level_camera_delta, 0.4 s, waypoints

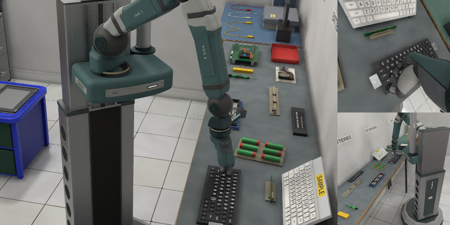R 209 881 1305, -5 84 54, 22 54 -81, 4, tips 18 33 106, 18 59 108, 6 45 65. Base. Camera 922, 2 47 88, 100 -4 0

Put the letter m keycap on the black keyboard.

R491497472514553521496t500502499i500496498m500500500 B500500500
